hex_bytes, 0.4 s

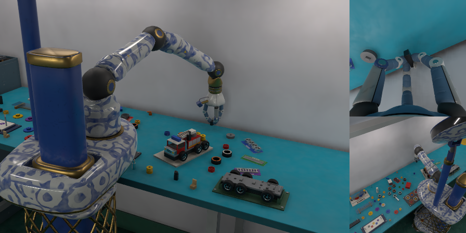R 200 712 1665, 5 99 11, -10 -10 99, 7, tips 0 -10 145, 16 8 146, -6 0 145. Base. Camera 757, 1 39 92, 100 -2 0

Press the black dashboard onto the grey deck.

72345B5327E8819802FFB8007FF7F480080080080180B804800800800
